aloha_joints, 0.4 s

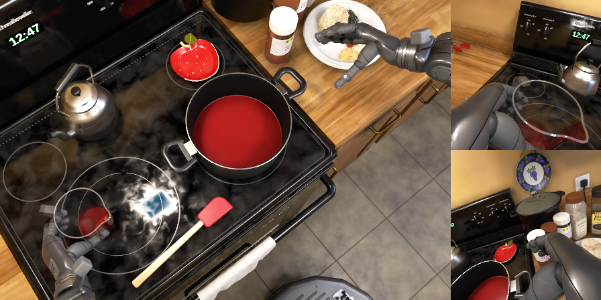R joints 59 59 -33 99 -108 56 -108, 587 -272 220, 32 76 -57, 92 -39 0, 96, tips 15 -12 123, 21 106 124, 4 107 125, -12 106 122, -28 104 102. L joints 39 38 -10 82 50 -55 49, 653 341 71, 42 -62 -66, -86 -51 -7, 80, tips 14 4 125, 21 -94 126, 3 -87 125, -12 -86 121, -28 -88 109. Torso joints 299. Camera 332 204 996, 27 -22 -94, -61 -79 0
[0.687, 0.662, -0.176, 1.434, 0.876, -0.952, 0.852, 0.83, 0.014, 0.004, 0.125, 0.021, -0.094, 0.126, 0.003, -0.087, 0.125, -0.012, -0.086, 0.121, -0.028, -0.088, 0.109, 1.026, 1.021, -0.580, 1.732, -1.893, 0.982, -1.891, 1.00, 0.015, -0.012, 0.123, 0.021, 0.106, 0.124, 0.004, 0.107, 0.125, -0.012, 0.106, 0.122, -0.028, 0.104, 0.102, 0.299]

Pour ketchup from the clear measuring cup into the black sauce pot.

[0.689, 0.658, -0.179, 1.433, 0.871, -0.952, 0.855, 0.68, 0.014, -0.015, 0.127, 0.021, -0.084, 0.127, 0.004, -0.078, 0.124, -0.012, -0.087, 0.121, -0.028, -0.088, 0.109, 1.027, 1.021, -0.580, 1.732, -1.893, 0.982, -1.891, 1.00, 0.015, -0.013, 0.123, 0.021, 0.106, 0.124, 0.004, 0.107, 0.125, -0.012, 0.106, 0.122, -0.028, 0.104, 0.103, 0.299]
